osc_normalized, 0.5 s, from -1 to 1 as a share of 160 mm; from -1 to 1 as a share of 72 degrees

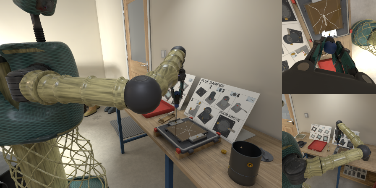R 761 -22 247, -1 0 -100, -99 13 1, 31. Base. Camera 522 -894 568, 3 94 -33, 100 -5 -6

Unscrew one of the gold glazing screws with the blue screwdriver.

[-0.020, -0.003, 0.001, 0.001, -0.002, 0.770, 0.61, 0.000, 0.000, 0.000]
